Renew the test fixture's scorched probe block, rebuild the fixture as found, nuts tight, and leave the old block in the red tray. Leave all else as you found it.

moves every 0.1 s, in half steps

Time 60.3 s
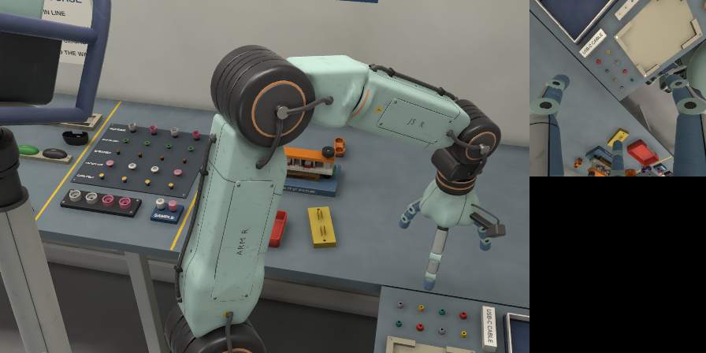C540 R574699438500600500401500487142t500418647i571541647m429541647e500601409

hold
B505498500
B517494500
B529490500
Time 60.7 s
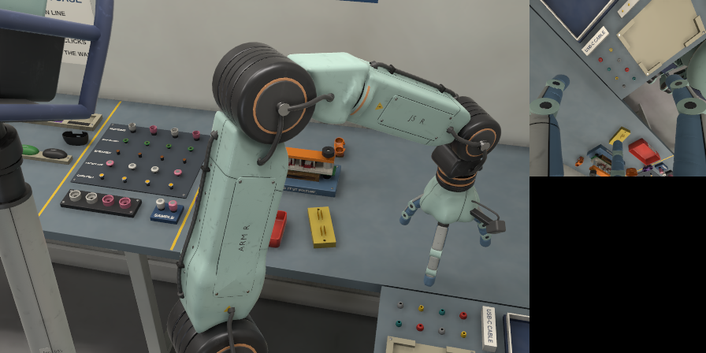C540 R575699441500600501401500487142t500418647i571541647m429541647e501601412

B534488500
B528490500
B514495500
hold
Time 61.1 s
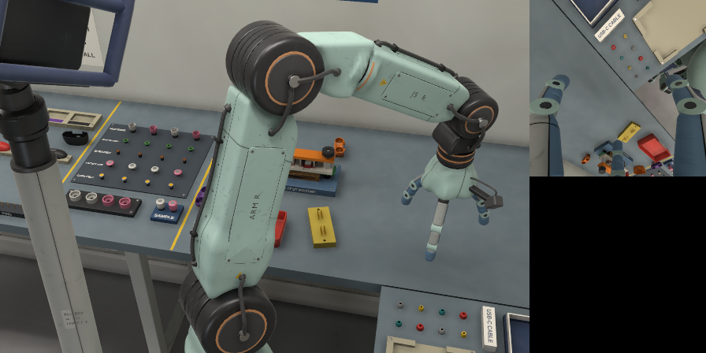C540 R578700453500600500401500487142t500418647i571541647m429541647e504601424

hold
hold
hold
hold
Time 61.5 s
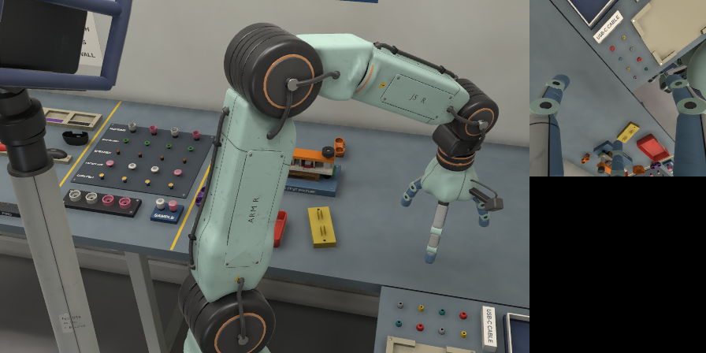C540 R577699452500600500401500487142t500418647i571541647m429541647e504601423

hold
R495500509500522500500t500504500i496498500m504498500
R489502524500550500500t500512500i490494500m510494500
R479502542500576500500i490494500m510494500
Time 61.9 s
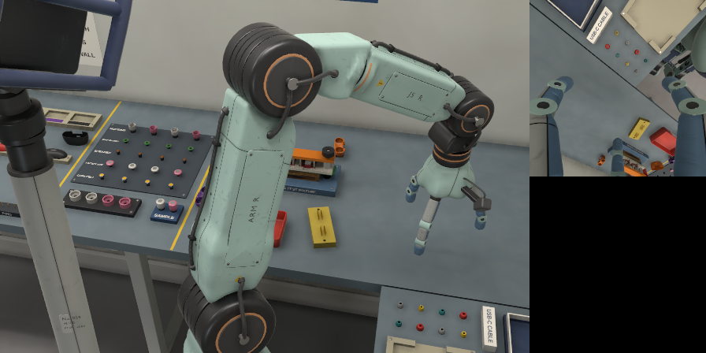C540 R576700456500600500401500513131t500426647i564537647m436537647e503601424

R471502556500598500500t500510499i491495499m509495499
R469502562500606500500t500507500i491495500m509495500
R468504564500608500500t500505500i490495500m510495500
R469506562502608501500t500505500i490494500m510494500
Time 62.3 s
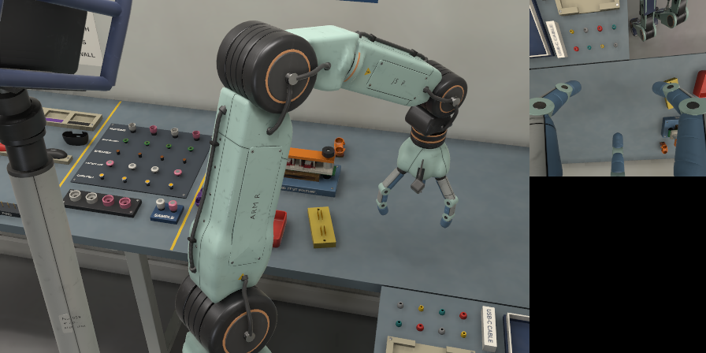C540 R569700469501600499440501580108t500435647i553531647m447531647e502602427

R469504562502608501500t500506500i490494500m510494500
R468504564500608500500t500508500i490494500m510494500
R469504562500608500500t500508500i490494500m510494500
R469504562502608501500t500508500i490494500m510494500
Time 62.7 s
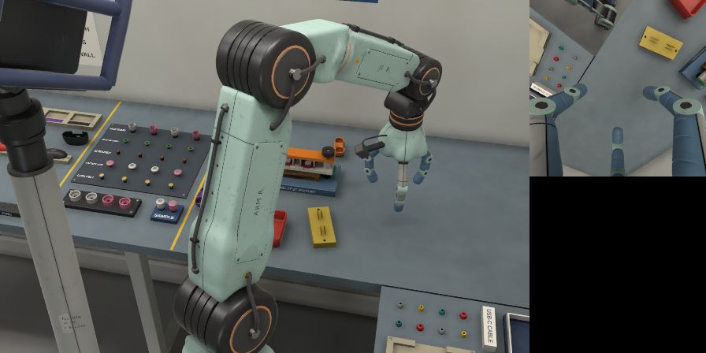C540 R561701483501600499519501598084t500444647i541524647m459524647e501603431

R468506564502610501500t500508500i490494500m510494500
R468506564502608501500t500509500i489494500m511494500
R469504562502608501500t500510500i489494500m511494500
R470504560502608501500t500512500i491495500m509495500
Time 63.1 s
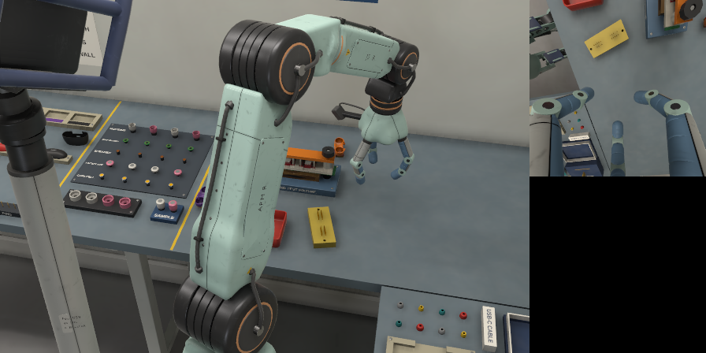C540 R554702497500600500585500553058t500455647i529517647m471517647e502606436

R469506562500608500500t500512500i495497500m505497500
R468506564500608500500t500512500i497498500m503498500
R469506562502606499500t500503499i498499499m502499499
R469506562502608499500t500511497i484491494m516491494
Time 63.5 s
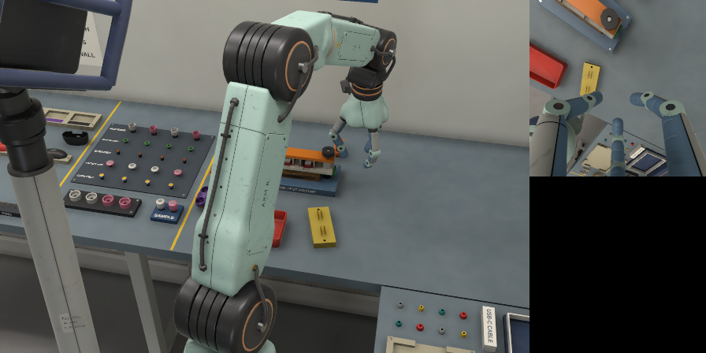C540 R547704511500600500597499474043t500467646i524514646m476514646e502609443

R469508562502608501500t500505500i499500500m501500500
R469508562502608501500t500512496i487492494m513492494
R469510562500608500500t500500501i507504502m493504502
R469510562500608500500i506503502
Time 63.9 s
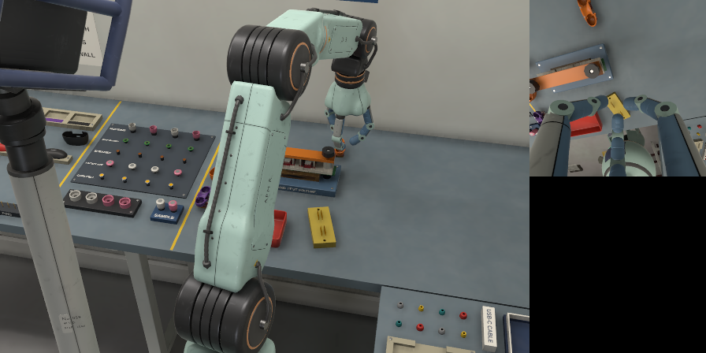C540 R540705525500600499546500411027t500475645i517510644m483510644e503615451

R471512563502606499500
R472518559502586499500
R473524553500562500500t500499501m498501501
R483524533500532500500
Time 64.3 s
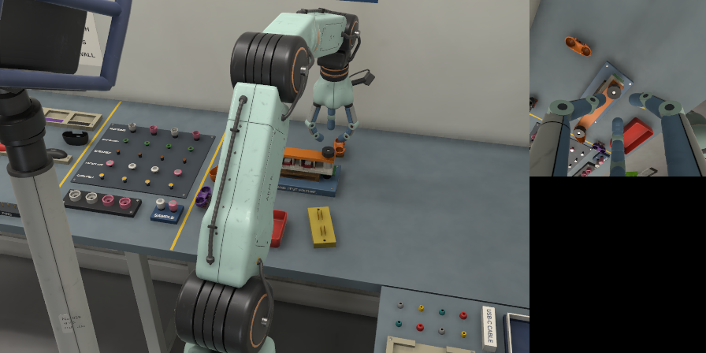C540 R534710537500600499491499400039t500472646i523514646m476514646e503622459

R495520511502510501500
R501512498
R501506498
R500502500
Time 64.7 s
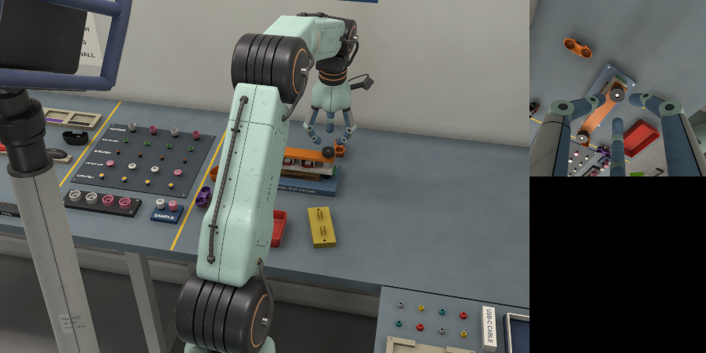C540 R534712537500600500489500401040t500472647i524514646m476514647e503623461

hold
hold
R500512500
R501526502
R501536502
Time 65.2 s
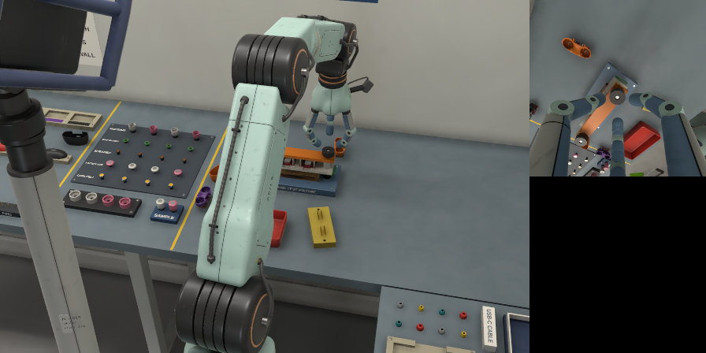C540 R534715538500600500489500401040t500472647i524514646m476514647e503624462

R500540500
R500532500
R500524500
R500516500
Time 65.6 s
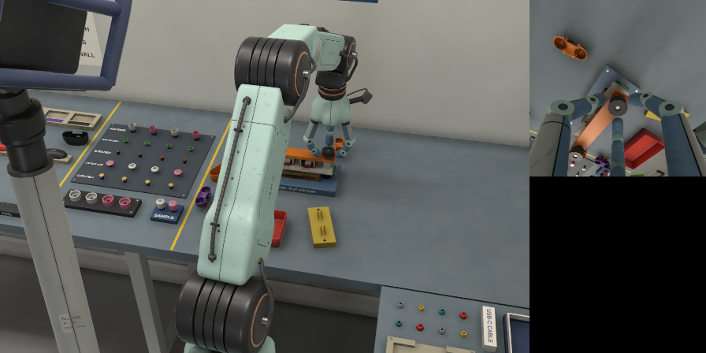C540 R534722538500600500489500401040t500472647i524514646m476514647e504626463

R500506500
hold
hold
R500502500t500511500i496498500m509495500
hold
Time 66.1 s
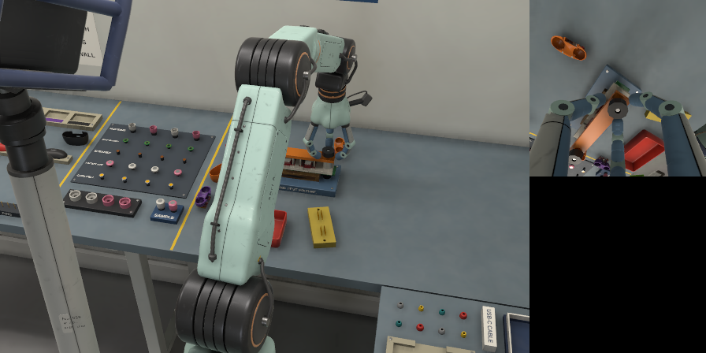C540 R534723538500600500489500401037t500474647i523513647m477513647e504626464

Rt500506500i496498500m505497500
R502500501500498500500t500501499i496498500m500500499
R502500501t500501499i496498500m500500499
R500500500500494500500i496497500
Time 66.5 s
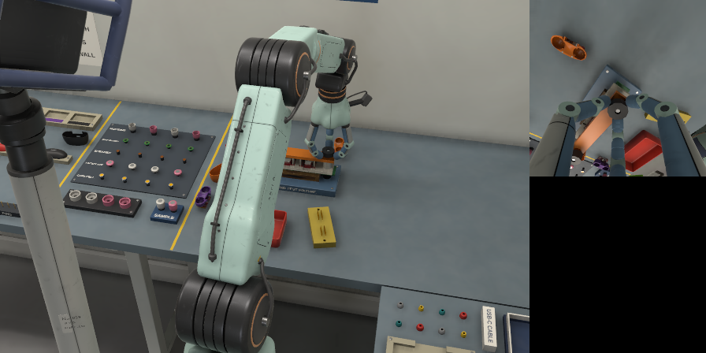C540 R534723538500600500490500400027t500479647i518511647m480512647e504626464

R500500500500484500500t500510496i490494495m514492494
R500500500500474500500t500518492i480488488m524486487
R500500500500466500500t500524487i474485481m530483480
R500498500500464500500
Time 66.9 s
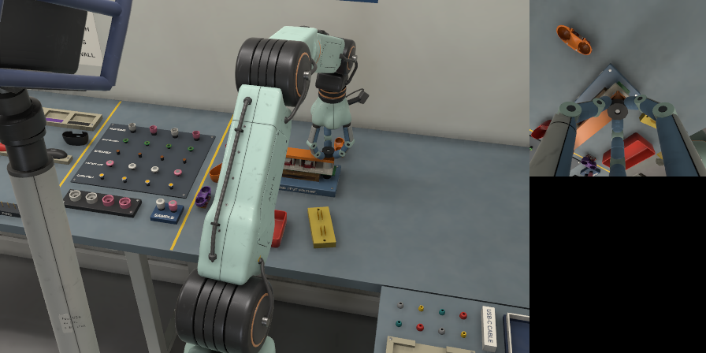C540 R534723538500600500508500400023t500481646i516510646m482511646e504626464

R500498500500466500500i476485483
R500498500500468500500
R500498500500468500500t500523487i475484482m530482479
R501498498500468500500t500524486i474483480m531482478
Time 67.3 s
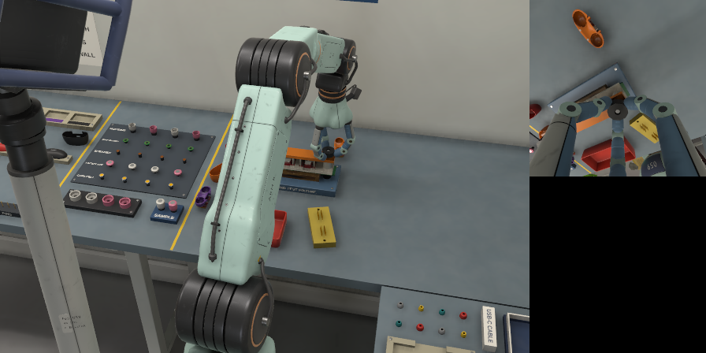C540 R534723538500600500533500406022t500482646i515510645m482511646e504627464

R501498498500466500500t500525486i473483480m532482478
R501498498500462500500t500526485i473483479m532481477
R501498498500450500500t500528483i469482476m535479473
R501498498500444500500t500530481i467481473m537478470
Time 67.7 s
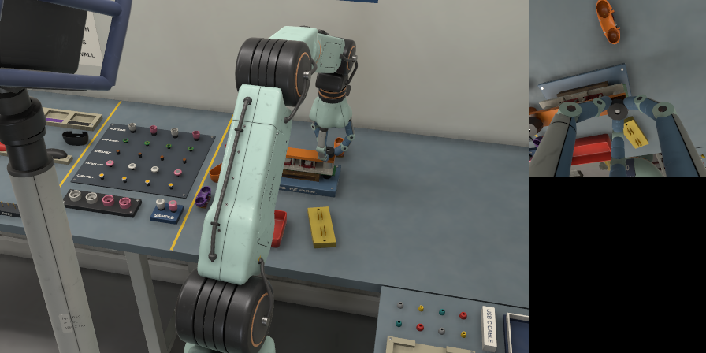C540 R534723538500600500561500421022t500482646i515509645m482511646e504626464

R501498498500464500500i468481473
Rm536478471
Ri468481474
hold
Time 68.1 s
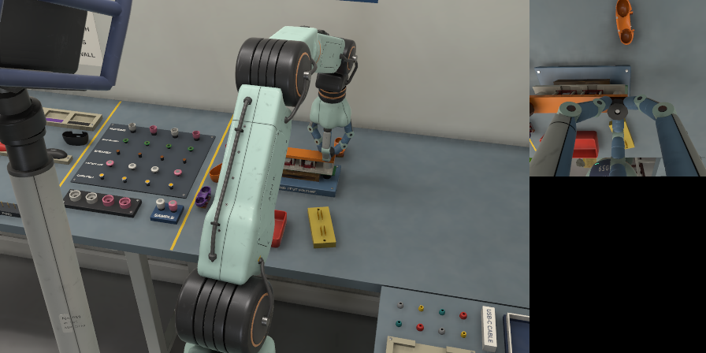C540 R534723538500600500573501432022t500482646i515509645m482511646e504626464

R501498498500492500500t500523487i475485482m528483480
R501498498500454500500t500508496i491494495m511493495
R502498499501414498500t500501500i499500500m501500500
R502498499501396498500t500501500
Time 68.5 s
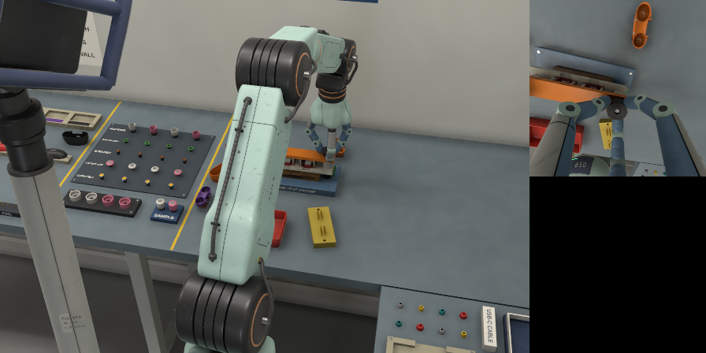C540 R534723538500600500592500460024t500480647i516509646m481510647e504626464

R501498498500390500500t500501499i500500501m502499499
R500500500500392500500t500507497i494496497m508496496
R502500499500392500500t500511495i488493494m513492494
R502500499500392500500t500513494i486492492m515491492
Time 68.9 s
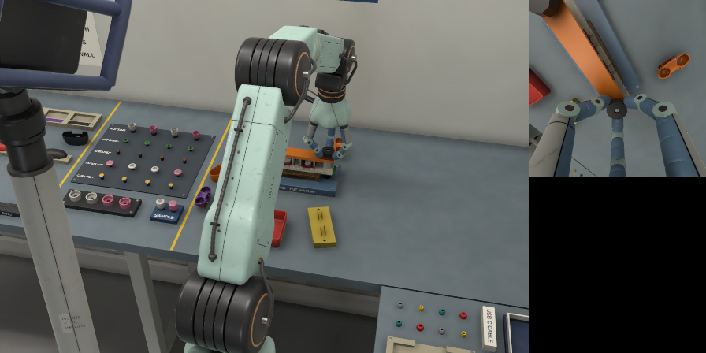C540 R534723538500600500592500540024t500479647i517509646m482510646e504626464

R502500499498390499500t500515493i484491491m516490491
R502498499498392499500m516491492
R502498499500390500500t500516493i482491490m517489491
R502498499500392500500i481491489
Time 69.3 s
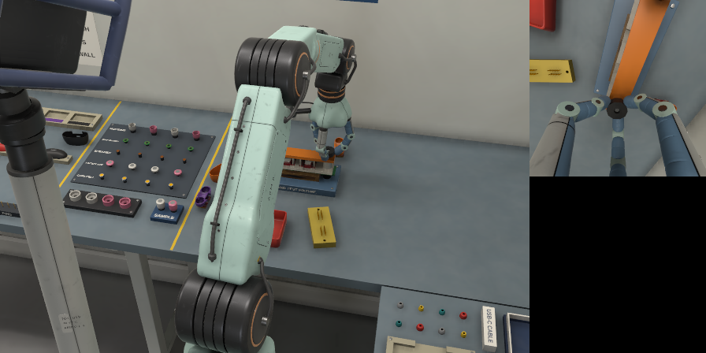C540 R534723538500600500532500595023t500480646i517508646m483511646e504626464

R502498501500390500500
R504498501500390500500t500515493i482491490m516488491
R504498501500390500500t500514494i483491491m515489492
R504498501500392500500i484492491m514489492
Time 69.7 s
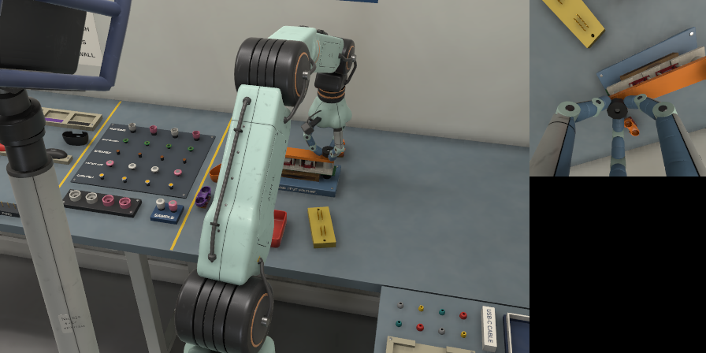C540 R534723538500600500452500588023t500480646i517509646m483511646e504626464

R504498501500392500500t500513494
R504498501500392500500i485492492m513489493
R503498503500392500500t500512495m513490493
R503498503500390500500
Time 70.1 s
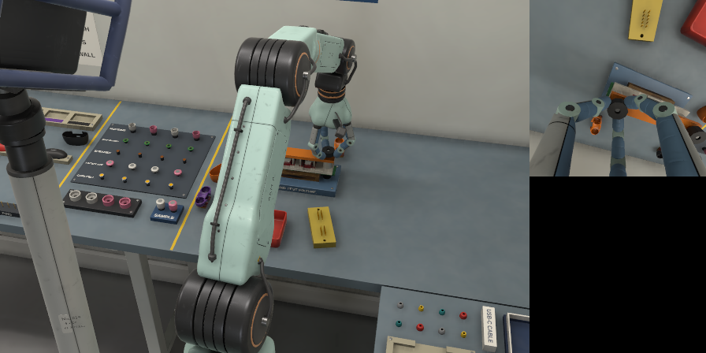C540 R534723537500600500403500524023t500480646i517509646m483511646e504626464

R503498503500390500500i486492493m512490493
R501498502500390500500
R501498502502398501500t500510495i487492493
R501498502502438501500t500509496i488492494m511490494
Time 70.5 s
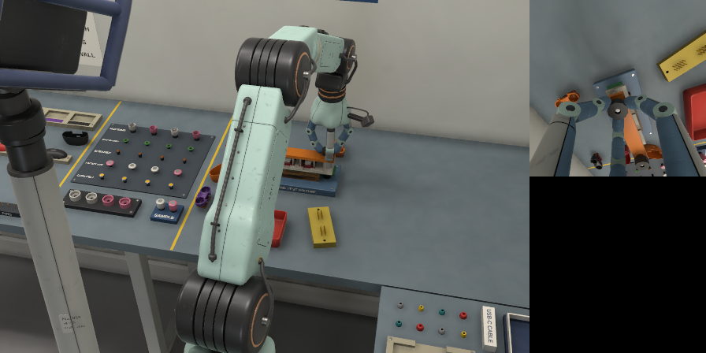C540 R534723537500600500416500446023t500481646i516510646m482511646e504626464

hold
Ri488492493
hold
Rt500507497i491494495m509493496
R501498502500502500500t500502499i497498499m503498499
R499500502500506500500t500499500i501501500m499500500
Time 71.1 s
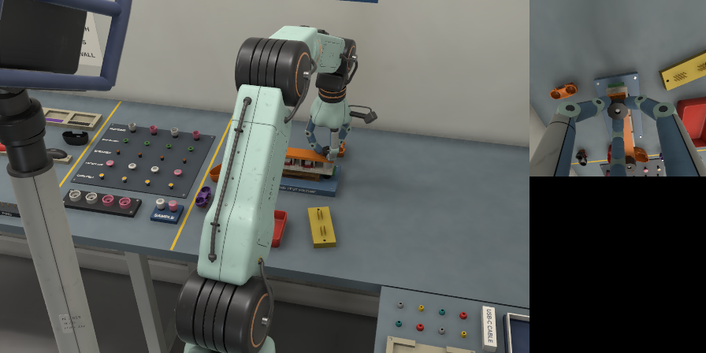C540 R534723537500600500421500438024t500480646i516510646m482511647e504626464

R499500502500516500500t500497500i503501500m497501500
R499500502500532500500t500495500i504502500m496502500
R499500502500566500500t500493500i506503500m494502500
R500500500500600500500t500495500m497502500
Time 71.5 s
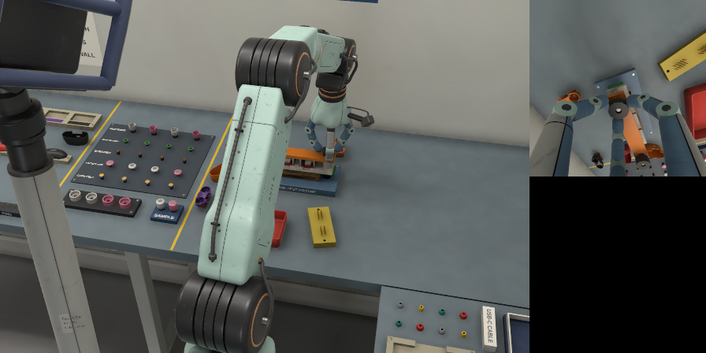C540 R534723538500600500407500462034t500475646i521512646m478513647e504626464

R500500500500616500500m498501500
R500500500500618500500
R500500500498618499500
R498500499498616499500
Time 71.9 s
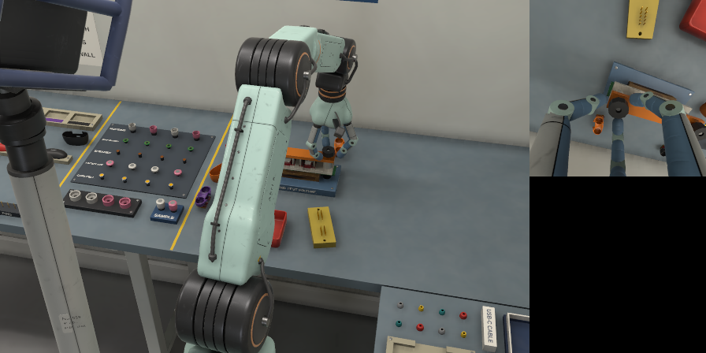C540 R534723538500600500412500548039t500472646i524514646m476514647e504626464

R498500499500616500500
R500500500500618500500
R500500500500616500500
R500500500500618500500
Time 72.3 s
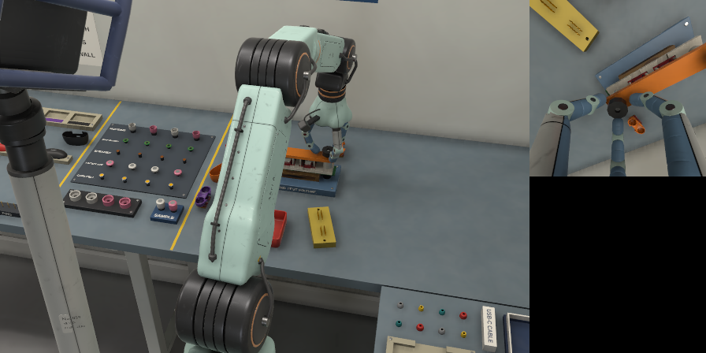C540 R534723538500600500483500598039t500472646i524514646m476514647e504626464

R500500500500616500500
R500500500500618500500
R500500500500616500500
R500500500500616500500
